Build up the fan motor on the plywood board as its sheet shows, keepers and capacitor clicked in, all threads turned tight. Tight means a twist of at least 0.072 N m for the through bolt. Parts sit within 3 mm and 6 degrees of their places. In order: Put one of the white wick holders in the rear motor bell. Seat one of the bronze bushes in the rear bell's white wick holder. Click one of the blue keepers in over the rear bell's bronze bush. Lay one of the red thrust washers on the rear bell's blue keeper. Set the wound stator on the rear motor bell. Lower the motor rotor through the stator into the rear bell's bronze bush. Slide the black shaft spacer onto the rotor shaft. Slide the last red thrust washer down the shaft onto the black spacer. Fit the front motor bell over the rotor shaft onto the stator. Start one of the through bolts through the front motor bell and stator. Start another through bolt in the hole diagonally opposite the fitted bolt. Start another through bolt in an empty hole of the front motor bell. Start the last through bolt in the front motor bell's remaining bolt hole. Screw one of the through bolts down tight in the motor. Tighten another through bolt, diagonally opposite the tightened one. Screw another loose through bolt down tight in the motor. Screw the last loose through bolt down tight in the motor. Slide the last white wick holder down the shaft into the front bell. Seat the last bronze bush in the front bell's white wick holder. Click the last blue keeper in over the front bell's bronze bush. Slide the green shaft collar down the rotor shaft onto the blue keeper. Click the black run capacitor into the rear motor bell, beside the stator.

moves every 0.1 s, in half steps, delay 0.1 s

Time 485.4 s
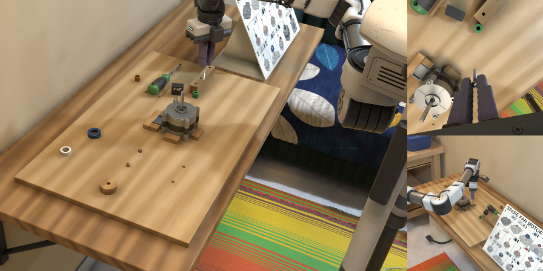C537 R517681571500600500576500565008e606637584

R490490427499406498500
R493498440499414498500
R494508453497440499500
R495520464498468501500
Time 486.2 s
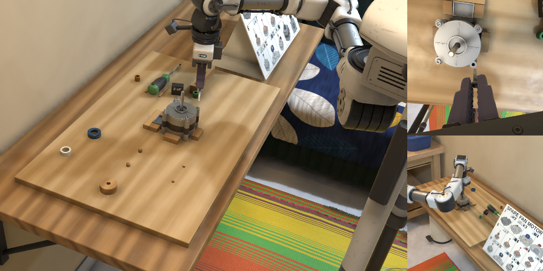C537 R515684550500600500503500600008e598638584

hold
hold
R499502503
R498506501
R500510500
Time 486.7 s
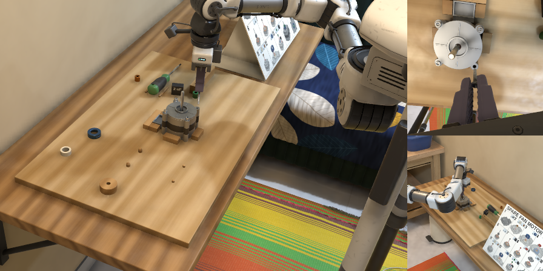C537 R514686550500600500504500600008e597639584

R500512500
R500512500
R500510500
R500510500
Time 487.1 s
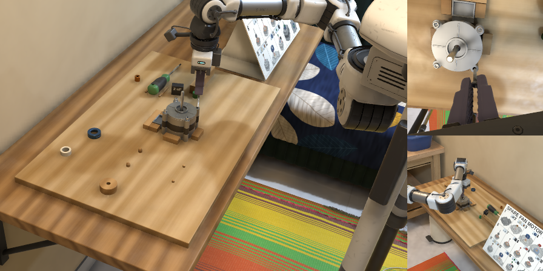C537 R514688550500600500504500600008e597640585

R500512500
R500512500
R500510500
R500510500
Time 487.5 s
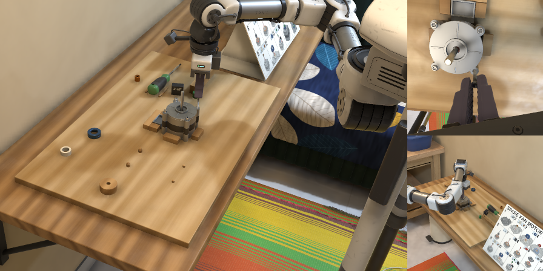C537 R514691550500600500504500600008e597641585

R500512500
R500512500
R500512500
R500510500
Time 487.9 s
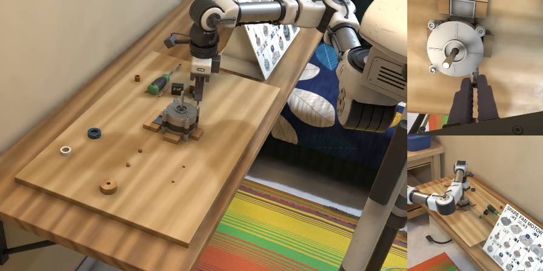C537 R514693550500600500504500600008e598643585

R500510500
R500510500
R500512500
R500512500
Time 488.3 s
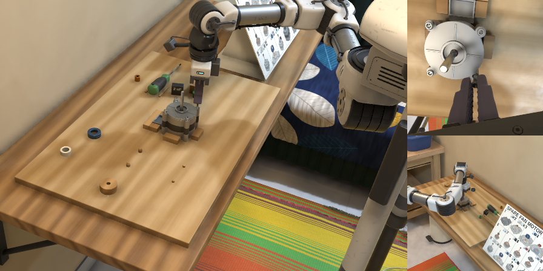C537 R514695550500600500504500600008e598644585

R500512500
R500510500
R500510500
R500510500
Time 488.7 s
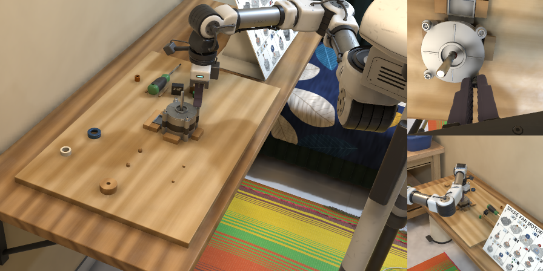C537 R514698550500600500504500600008e598645585

R500512500
R500508500
R500504500
R500500500
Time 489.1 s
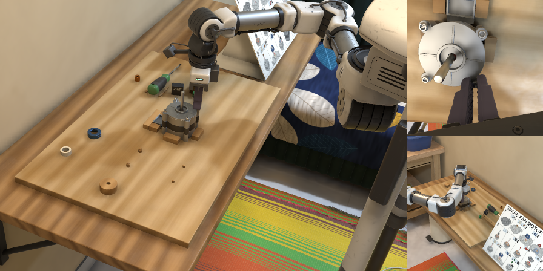C537 R514700550500600500504500600008e598646585

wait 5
R500500500500546500500
R500500500500594500500
R502500499500614500500
R502500499500614500500
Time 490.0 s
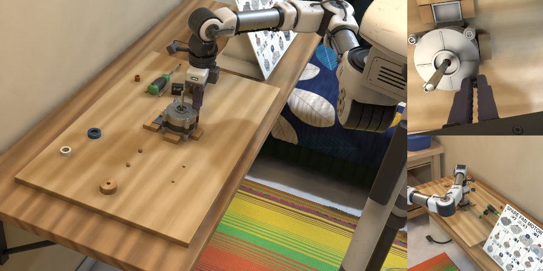C537 R514700550500600500536500593008e598645585

R502500499500616500500
R502500499500616500500
R502500499501616502500
R502500499501616502500e502492499
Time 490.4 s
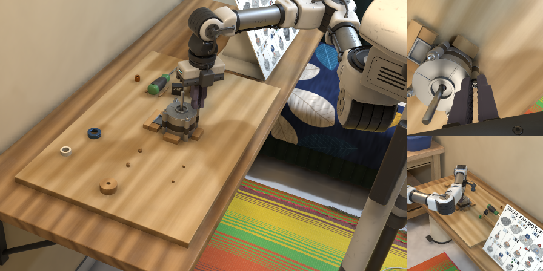C537 R514700550500600500593500536008e598641585

R502500499500616500500
R502500499500616500500
R499500498500616500500
R499500498500616500500
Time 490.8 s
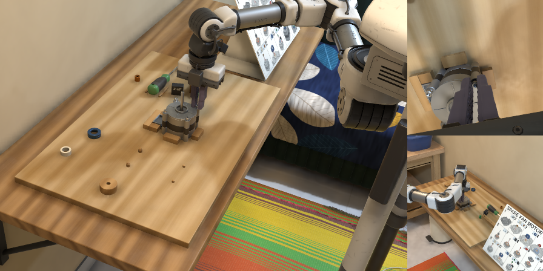C537 R514700550500600500589500454008e598639584

R500500500501616502500
R500500500501616502500
R500498500501616502500
R499498498501616502500
